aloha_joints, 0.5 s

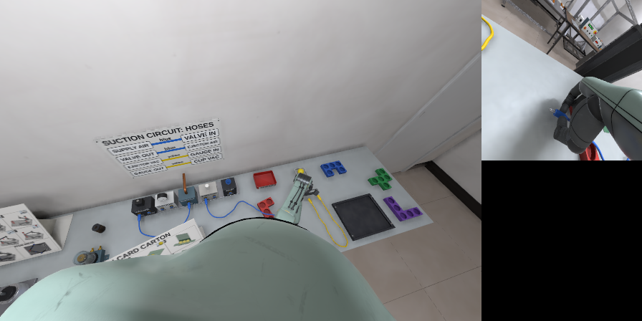R joints 13 21 56 -6 -112 154, 462 -116 25, 3 16 -99, -99 -15 -6, 0, tips 21 42 127, 25 67 131, 8 53 76, -14 51 68. Torso joints 843. Base. Head 20 55. Camera 98 25 993, 54 20 -82, 35 -94 0
[0.230, 0.369, 0.982, -0.101, -1.950, 2.694, 0.00, 0.021, 0.042, 0.127, 0.025, 0.067, 0.131, 0.008, 0.053, 0.076, -0.014, 0.051, 0.068, 0.843, 0.000, 0.000, 0.000, 0.353, 0.953]

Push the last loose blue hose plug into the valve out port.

[0.167, 0.147, 1.442, -0.173, -1.932, 2.654, 0.00, 0.025, 0.063, 0.116, 0.029, 0.047, 0.117, 0.008, 0.053, 0.076, -0.014, 0.051, 0.068, 0.843, 0.000, 0.000, 0.000, 0.353, 0.953]
